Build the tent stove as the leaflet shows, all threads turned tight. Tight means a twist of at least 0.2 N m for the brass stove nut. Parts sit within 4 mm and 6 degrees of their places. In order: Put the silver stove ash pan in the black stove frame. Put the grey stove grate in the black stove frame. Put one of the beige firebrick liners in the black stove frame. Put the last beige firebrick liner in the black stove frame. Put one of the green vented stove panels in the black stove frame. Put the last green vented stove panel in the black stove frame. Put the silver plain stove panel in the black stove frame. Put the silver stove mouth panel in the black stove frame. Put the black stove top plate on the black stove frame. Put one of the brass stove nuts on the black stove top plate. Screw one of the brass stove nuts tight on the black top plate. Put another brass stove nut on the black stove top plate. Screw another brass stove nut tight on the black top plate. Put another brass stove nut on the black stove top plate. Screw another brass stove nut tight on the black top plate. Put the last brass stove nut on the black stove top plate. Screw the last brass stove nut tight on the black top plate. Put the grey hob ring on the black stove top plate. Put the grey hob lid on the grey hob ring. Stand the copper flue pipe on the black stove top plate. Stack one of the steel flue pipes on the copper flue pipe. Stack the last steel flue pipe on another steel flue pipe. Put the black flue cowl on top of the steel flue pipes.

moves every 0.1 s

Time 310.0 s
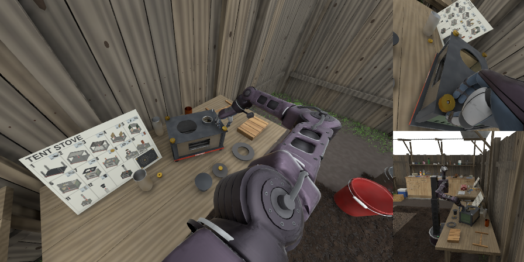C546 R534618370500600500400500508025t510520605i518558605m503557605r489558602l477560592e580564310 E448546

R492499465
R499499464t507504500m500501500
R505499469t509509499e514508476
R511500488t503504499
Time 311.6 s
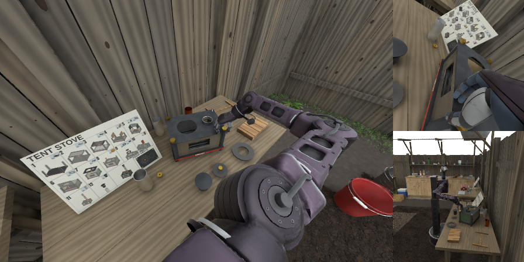C546 R533618362500600500400500508024t513521605i518557605m504557605r490558602l477560592e585565304 E448546

Rt500501500e499504501
hold
hold
hold
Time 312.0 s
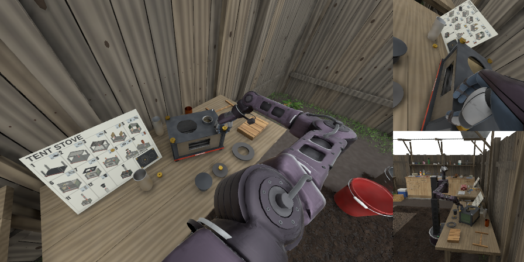C546 R533618362500600500400500508023t513522605i518557605m504557605r490558602l477560592e585565304 E448546

R504499491
R509500486
R514500493
R515500508
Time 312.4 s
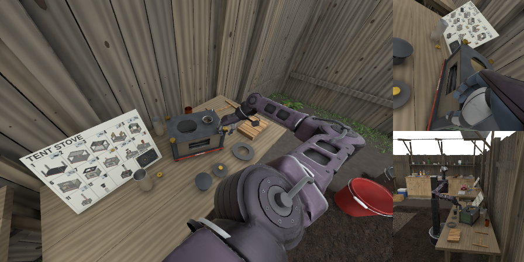C546 R537618359500600500400500508023t513522605i518557605m504557605r490558602l477560592e587566300 E448546

R511500525
R505500535
R498500536
R492501527r500497499
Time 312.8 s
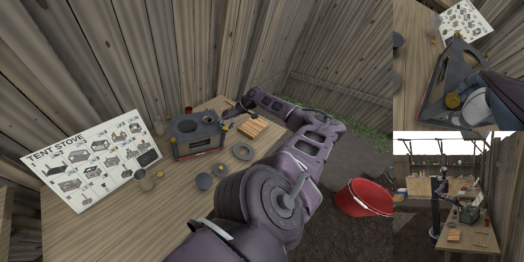C546 R539618371500600500400500507025t513522605i518561606m504558606r490558602l477560592e582564308 E448546

R487500509
R484499489r500501500
R487498472r500501500
R493499464e517510474
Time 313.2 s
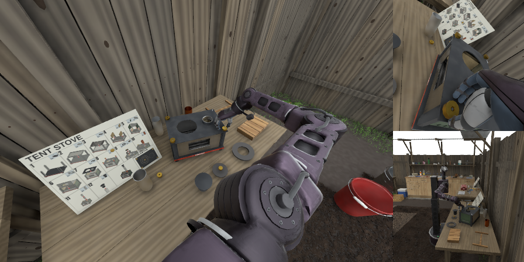C546 R534618367500600500400500508031t504514605i518558605m504557605r490558602l477560592e582564308 E448546

R501499464t508504500e516510474
R506498472t509509499
R512500492t503503499
R514501510t500501500
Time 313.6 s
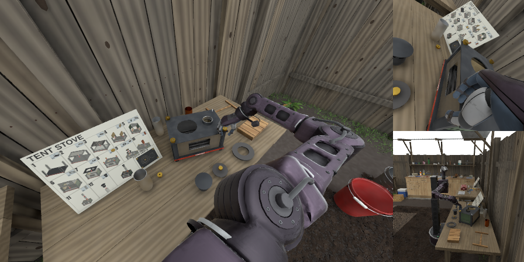C546 R537618359500600500400500508023t514522604i518557605m504557605r490558602l477560592e587567300 E448546

R511500527
R505500534t499499500
R498500535r500493499
R492501528
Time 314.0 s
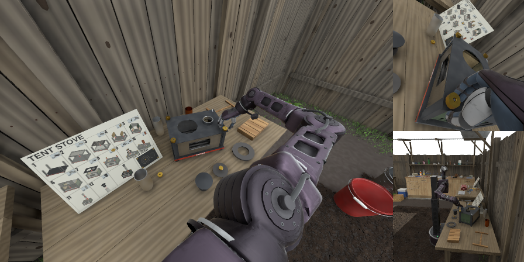C546 R539618370499600500400499507027t513521604i518561606m504560606r490559602l477560592e582565309 E448546

R487500510r500499500
R484499489
R487498472
R493499464
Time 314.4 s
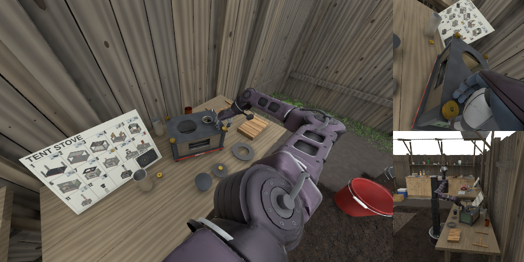C546 R534618368500600500400500508028t505517604i518558605m504557605r490558602l477560592e582564308 E448546

R501499464t508505501
R507498471t510510500e514508476
R513499491t503504500
R514501510t500501500
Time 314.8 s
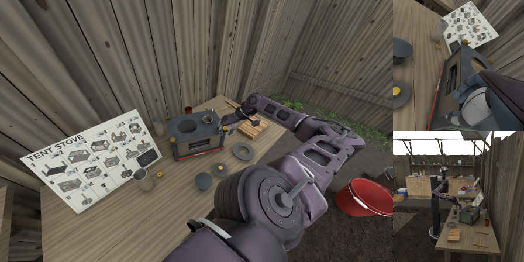C546 R537618359500600500400500508023t514522605i518557605m504557605r490558602l477560592e587567300 E448546

R511501526
R505500535
R498500535
R493500529
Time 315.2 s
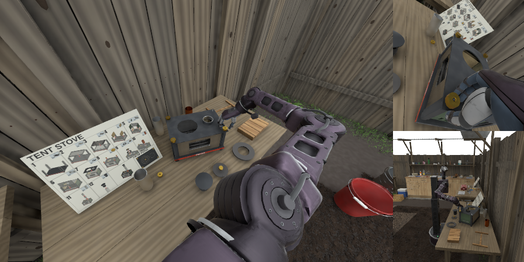C546 R539618371500600500400500507026t513521605i518561606m504559606r490558602l477560592e582565308 E448546

R494498516
R495495505
R498495499
hold
